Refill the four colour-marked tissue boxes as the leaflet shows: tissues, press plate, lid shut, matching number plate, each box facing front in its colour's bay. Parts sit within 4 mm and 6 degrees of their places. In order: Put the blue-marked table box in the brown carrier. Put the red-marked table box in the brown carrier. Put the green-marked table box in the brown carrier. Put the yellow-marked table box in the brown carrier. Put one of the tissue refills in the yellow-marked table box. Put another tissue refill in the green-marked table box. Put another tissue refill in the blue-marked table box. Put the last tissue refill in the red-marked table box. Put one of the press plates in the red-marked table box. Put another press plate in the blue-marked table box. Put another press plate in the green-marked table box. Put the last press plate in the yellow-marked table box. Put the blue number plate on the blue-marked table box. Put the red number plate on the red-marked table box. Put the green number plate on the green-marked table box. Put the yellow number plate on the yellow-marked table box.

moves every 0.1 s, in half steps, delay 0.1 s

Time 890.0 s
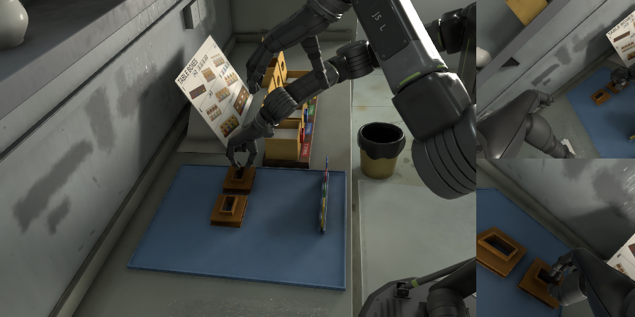C534 R485682509495600501402495518012t515533624i524560625m507560625r490540566l479539559e573628554 L514582424500600500598500478096t515512623i521394624m504394625r487393622l472396602e563583362

hold
hold
hold
R503514502
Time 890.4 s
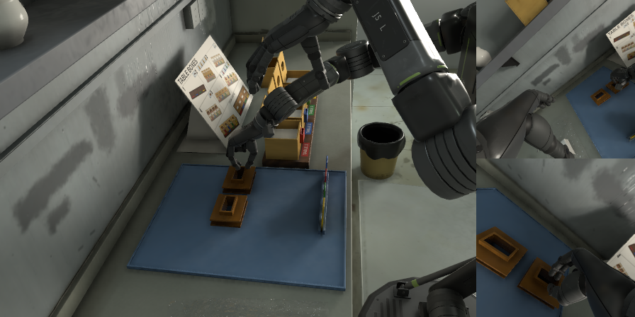C534 R485682508495600501402495518012t515533624i524560625m507560625r490540566l479539559e573628554 L514582424500600500598500478096t515512623i521394624m504394625r487393622l472396602e563583362

R503528502
R503532502
R503528500
R502522501
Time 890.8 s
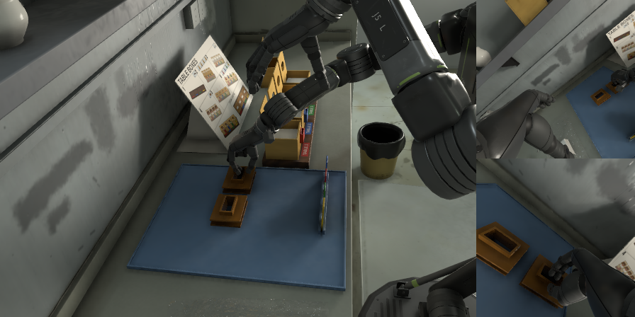C534 R485687509495600501402495519012t515533624i524560625m507560625r490540566l479539559e574631554 L514583424500600500598500478096t515512623i521394624m504394625r487393622l472396602e563583362

R502514501
hold
hold
Rt500502500i500498500m500498500
Rt500504500i500496500m500496500
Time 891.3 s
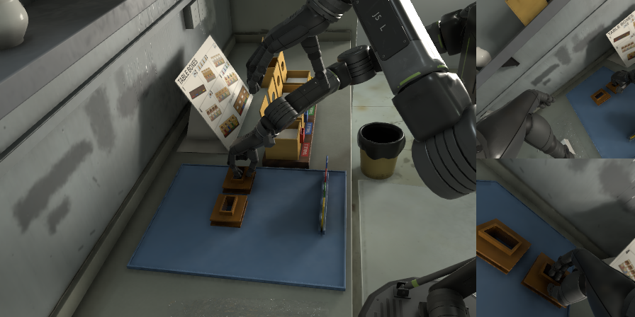C534 R485689509494600501402494518012t515533624i524560625m507560625r490540566l479539559e574632553 L514582424500600500598500478096t515512623i521394624m504394625r487393622l472396602e563583362

Ri500495500m500496500
Rt500504500i500495500m500495500
Rt500503500i500495500m500496500
Rt500499500i500498500m500495500
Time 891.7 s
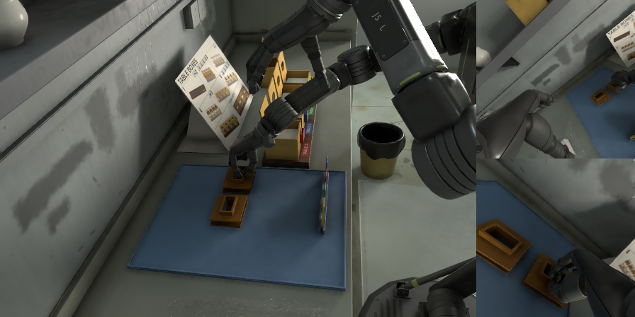C534 R485689508495600501402495518003t515537624i524555626m507555625r490540566l479539559e574632553 L514583424500600500598500478096t515512623i521394624m504394625r487393622l472396602e563583362

Rt501504499i499498499m499499499
Rt501509497i498497498m499498498r500500498l500500498
Rt502514495i498495498m499496497r500500497
R502494501r500500497l501500497
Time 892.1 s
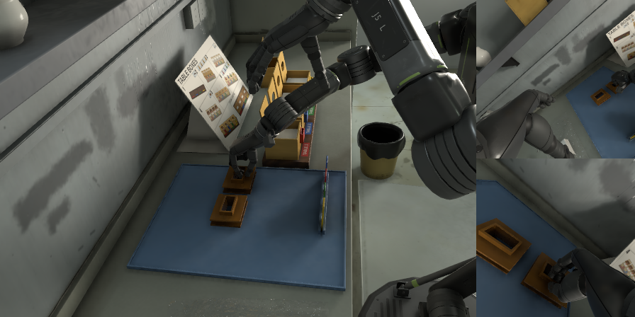C534 R485690509495600501402495518001t515538624i523554625m506554625r490540565l479539558e574632553 L514583424500600500598500478096t515512623i521394624m504394625r487393622l472396602e563583362

R502486501t501511496m500494497r500500497
R502484501i499493497r500500497l501501498
R503488500r500500497l500500498
Rr500500497l500500498
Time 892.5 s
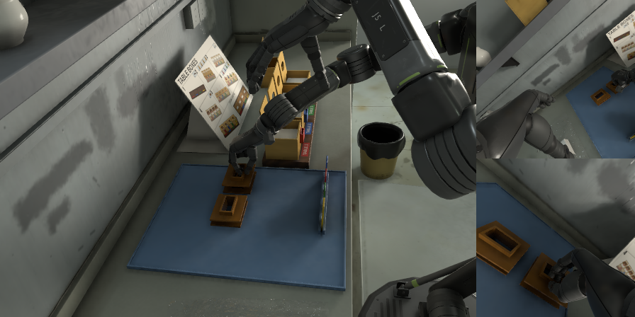C534 R485687508495600501402495518000t515539624i524554625m506554625r490540561l479540555e574631553 L514582424500600500598500478096t515512623i521394624m504394625r487393622l472396602e563583362

hold
Ri499495498r500501497l500501498
hold
R505498503
R518486503r500501499l500501499
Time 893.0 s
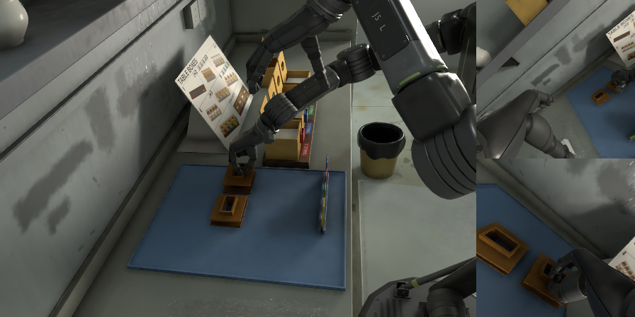C534 R485687508495600501402495518001t515539624i524554625m507554625r490540558l479540553e574631553 L514582424500600500598500478096t515512623i521394624m504394625r487393622l472396602e563583362

R532470503
R556456504e515482548
R576448503r499501499l500501499
R590448505501500498500
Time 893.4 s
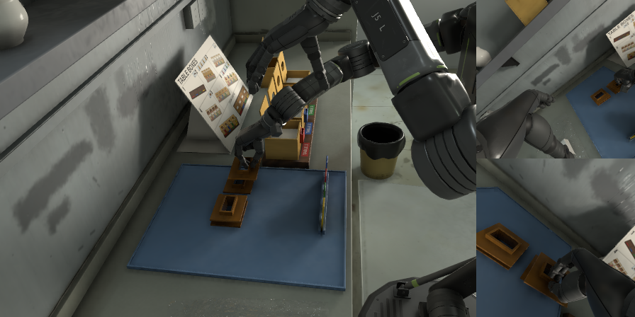C534 R492680509494600501402494518001t515539624i524554625m507554625r490541557l478541552e576629560 L514583424500600500598500478096t515512623i521394624m504394625r487393622l472396602e563583362

R596450510504500498500
R592458522504502498500
R585466539502502497500e537480558
R568480563502502497500e547480565
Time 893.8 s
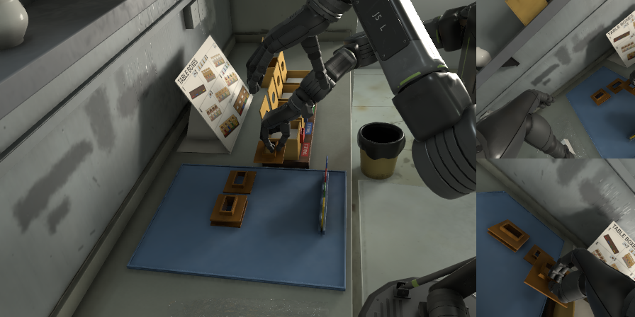C534 R511669512494600503402493519001t515539624i524554625m507554625r490542556l478542551e582627572 L514582424500600500598500478096t515512623i521394624m504394625r487393622l472396602e563583362

R547494585504502498500e557484565
R528504599e564484565
R515508599502500497500
R508508585
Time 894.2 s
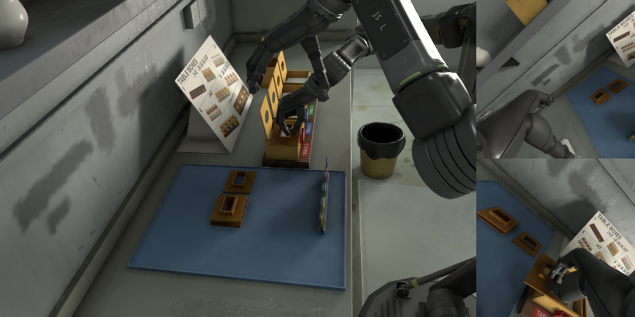C534 R522667528495600505402494520000t515539624i524554625m507554625r490542556l478542551e594623587 L514582424500600500598500478096t515512623i521394624m504394625r487393622l472396602e563583362

R503506564501502498500
R501504540
R500502520
R501502508502500501500
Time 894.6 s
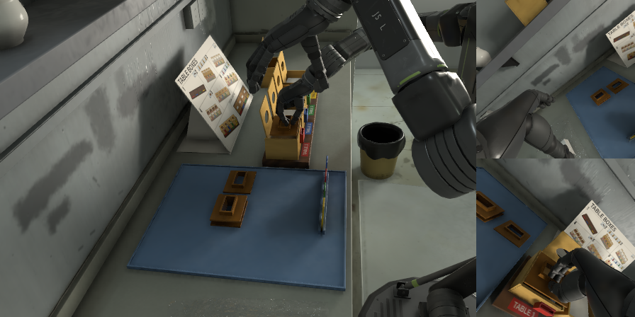C534 R522668543497600506402495521000t515539624i524554625m507554625r490542556l478542551e602621593 L514582424500600500598500478096t515512623i521394624m504394625r487393622l472396602e563583362

hold
hold
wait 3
R501502498
hold
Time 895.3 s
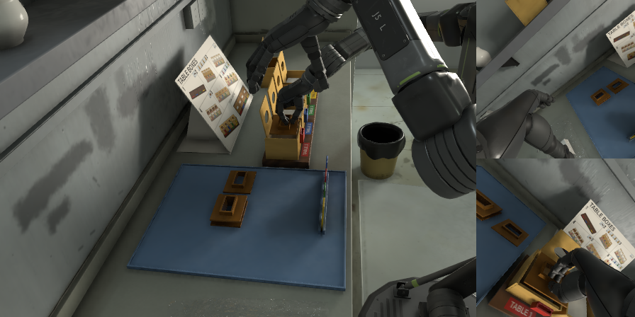C534 R522668544496600507402495521000t515539624i524554625m507554625r490542556l478542551e603621594 L514582424500600500598500478096t515512623i521394624m504394625r487393622l472396602e563583362

hold
R503500500
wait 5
R499506502499500502500
R496512502
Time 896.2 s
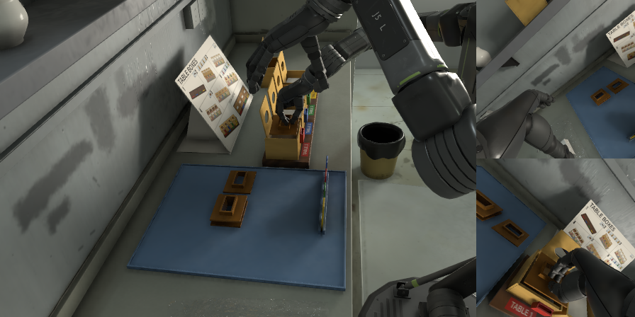C534 R522668544496600507402495521000t515539624i524554625m507554625r490542556l478542551e603621594 L514582424500600500598500478096t515512623i521394624m504394625r487393622l472396602e563583362

R499514502
R502514501
R502510497
R500506493499500502500t500511496r500501500
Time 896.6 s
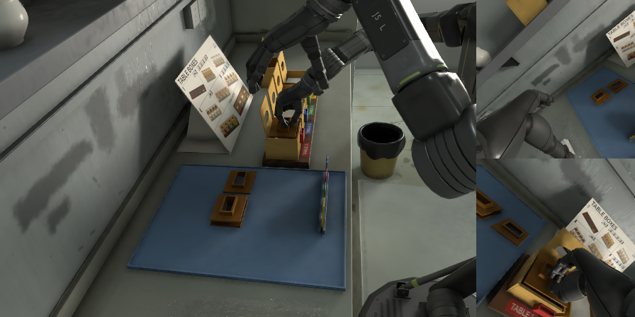C534 R522671544496600507402494521000t515539624i524554625m507554625r490542556l478542551e603623593 L514582424500600500598500478096t515512623i521394624m504394625r487393622l472396602e563583362

R501510496496500502500
R503516502492500501500
R504526505492500501500
R499530504493500503500
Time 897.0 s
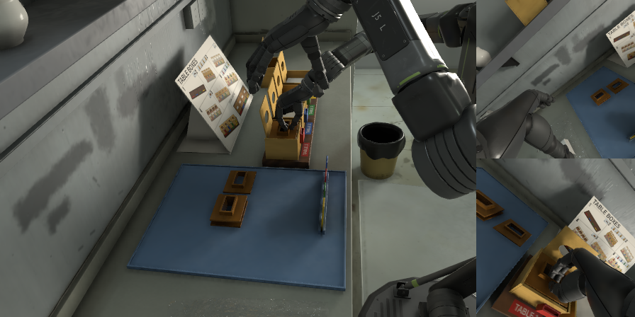C534 R521674543495600503402494521000t514539624i524554625m507554625r490543556l478542551e604624593 L514582424500600500598500478096t515512623i521394624m504394625r487393622l472396602e563583362

R500524503
R500516503
hold
hold
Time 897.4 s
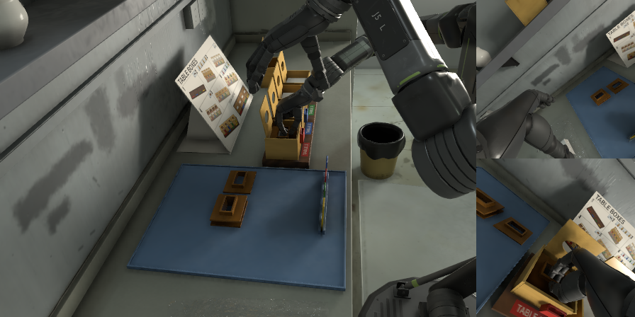C534 R521678544494600500402494521000t515539624i524554625m507554625r490543556l478542551e605626594 L514582424500600500598500478096t515512623i521394624m504394625r487393622l472396602e563583362

hold
Rt500505498i499497499m500497498
Rt500501500i500499500m500499500
Rt500499500i500501500m500501500
Rt500499500i500502500m500502500
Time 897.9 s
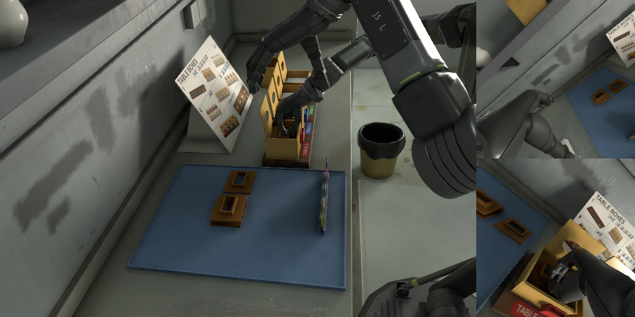C534 R521678544494600500402494521002t514537624i524554625m507555625r490543556l478542551e605626593 L514582424500600500598500478096t515512623i521394624m504394625r487393622l472396602e563583362

Rt500498500i500503500m500502500
Rt500498500i500503500m500503500
Ri500503500m500503500
Ri500503500m500503500r500498503l500500503
